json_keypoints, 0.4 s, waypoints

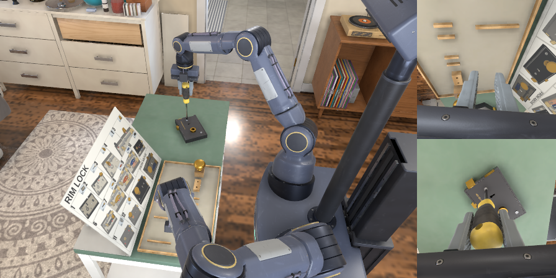R 501 -505 185, -1 1 -100, -100 0 1, 33. L 452 2 116, 15 -49 -86, 98 -2 19, 22. Base. Camera 290 564 948, 7 -72 -69, -99 -12 3
{"right": {"points": [501.8, -505.7, 304.7, 527.4, -505.2, 184.4, 474.1, -505.0, 184.9]}, "left": {"points": [433.6, 61.0, 218.6, 472.8, 1.8, 119.6, 431.6, 2.5, 111.8]}, "base": [0.0, 0.0, 0.000]}

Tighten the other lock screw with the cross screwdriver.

{"right": {"points": [501.6, -506.1, 299.3, 510.8, -504.5, 179.2, 490.9, -506.2, 179.3]}, "left": {"points": [433.5, 61.1, 218.6, 472.7, 1.9, 119.6, 431.5, 2.5, 111.8]}, "base": [0.0, -0.1, 0.000]}
